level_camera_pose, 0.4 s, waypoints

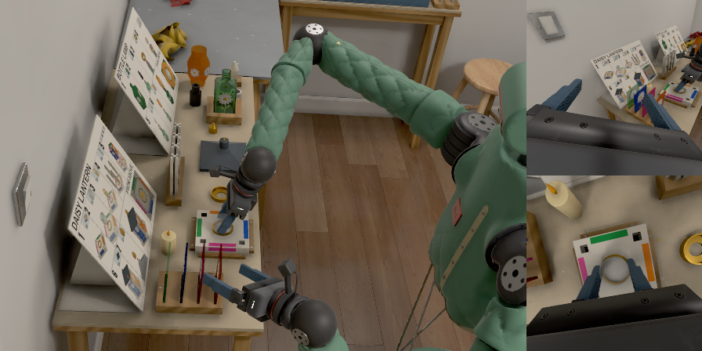R 8 1304 1409, -37 93 -1, -4 0 100, 46. L 24 1077 1010, -78 11 62, 60 43 67, 110. Camera 2115, 6 63 78, 100 -9 0
R502826602463593499496500600046 L506769503422511562560543567110

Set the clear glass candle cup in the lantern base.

R502826602463593499496500600066
